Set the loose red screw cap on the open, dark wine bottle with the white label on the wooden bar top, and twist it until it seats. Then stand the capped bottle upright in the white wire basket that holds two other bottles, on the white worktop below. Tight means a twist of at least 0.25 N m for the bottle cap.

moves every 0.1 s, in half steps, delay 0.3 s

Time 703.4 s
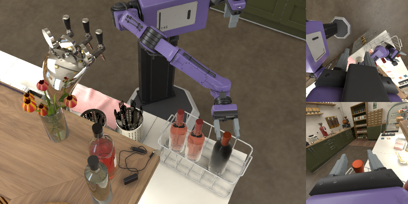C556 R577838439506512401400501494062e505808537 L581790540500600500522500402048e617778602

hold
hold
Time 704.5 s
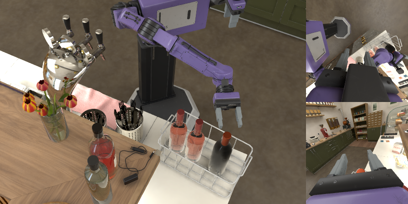C556 R578828442506512401400500494062e504804539 L581790540500600500522500402048e617778602

R500500500
hold
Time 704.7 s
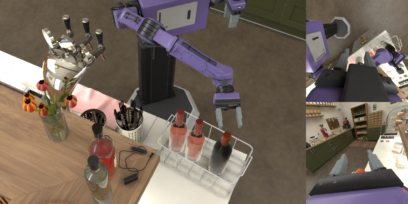C556 R578828442506512401400500494062e504804539 L581790540500600500522500402048e617778602

hold
hold
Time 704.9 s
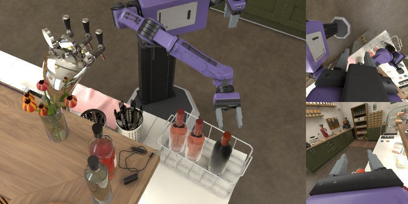C556 R578828442506512401400500494062e504804539 L581790540500600500522500402048e617778602

hold
hold
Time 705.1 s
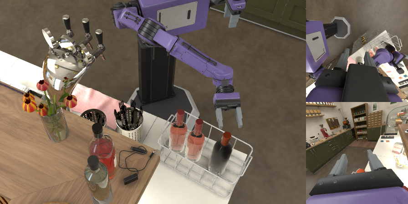C556 R578828442506512401400500494062e504804539 L581790540500600500522500402048e617778602

hold
hold
